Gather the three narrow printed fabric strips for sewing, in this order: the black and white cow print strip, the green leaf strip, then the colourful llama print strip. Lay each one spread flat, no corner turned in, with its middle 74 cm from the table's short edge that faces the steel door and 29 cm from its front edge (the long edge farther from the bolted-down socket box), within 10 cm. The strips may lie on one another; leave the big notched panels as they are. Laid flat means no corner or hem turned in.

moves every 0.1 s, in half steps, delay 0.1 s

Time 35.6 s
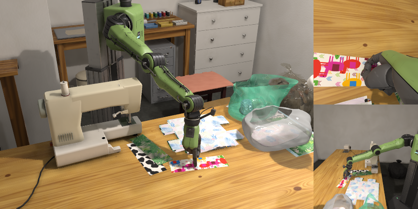C528 R544713535518592536470540413000t533578595i528609622m505540564r490538558e499634595

R513508519
R515504520504496500500i500497501
R513488515506500501500i501498500
R507468510510504502500i502498500
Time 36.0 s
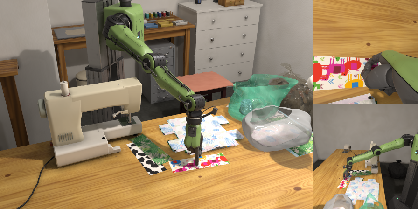C528 R546712537517591537471541413000t533578595i527608622m505540564r490538558e501634596

R493446506514514504500i502500499
R477438507516524509500i501502499
R465454515519528513500
R460480522520528515500
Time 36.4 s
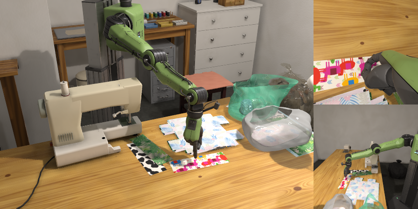C528 R542701539518587545454548425000t533578595i528609621m505540564r490538558e500629594

R457496527519526517500
R458502532518526519500
R457504533517526521500
R457506533514526522500
